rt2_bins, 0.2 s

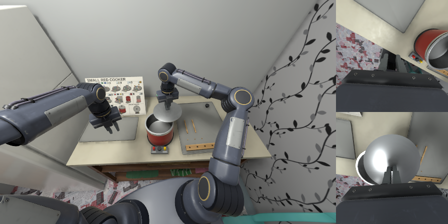R 507 -135 1029, 0 0 -100, 5 -100 0, 4. L 414 160 1040, -1 0 -100, 24 -97 0, 22. Base. Head -14 47. Camera 50 -20 1503, 66 -17 -74, -25 -97 0

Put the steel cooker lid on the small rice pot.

0 113 154 125 128 128 138 255 128 128 128 128 128 128 204 128 128 128 128 128
